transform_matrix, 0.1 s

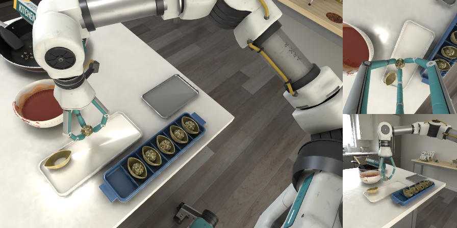R 560 103 79, 0 -1 -100, -98 21 0, 27, tips 0 -19 199, 17 10 199, -18 10 199. Base. Camera 235 261 656, 27 -51 -81, -77 -62 14
matrix: -0.210 -0.978 -0.005 0.560 -0.978 0.210 -0.006 0.103 0.007 0.003 -1.000 0.079; gripper: 0.027; thumb: 0.000 -0.019 0.199; index: 0.017 0.010 0.199; middle: -0.018 0.010 0.199
base: 0.000 0.000 0.000

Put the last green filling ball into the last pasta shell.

matrix: -0.208 -0.978 0.001 0.566 -0.978 0.208 -0.001 0.168 0.001 -0.001 -1.000 0.079; gripper: 0.012; thumb: 0.000 -0.014 0.198; index: 0.013 0.007 0.198; middle: -0.014 0.007 0.198
